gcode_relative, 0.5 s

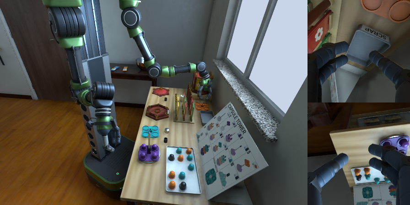R 415 -347 202, 19 8 -98, -41 91 0, 31, tips 0 -25 145, 12 23 146, -12 23 146. L 589 426 125, 14 -44 -89, 75 63 -20, 31, tips 0 25 146, 12 -23 147, -12 -24 147. Base. Camera 809 -675 722, -44 73 -53, 85 53 3

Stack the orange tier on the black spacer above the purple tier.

T1 G91 G1 X0.0 Y0.8 Z-0.2 A0.0 B0.0 C0.0 S30.6
T2 G91 G1 X-5.6 Y45.1 Z-41.7 A0.1 B-0.3 C4.7 S31.5
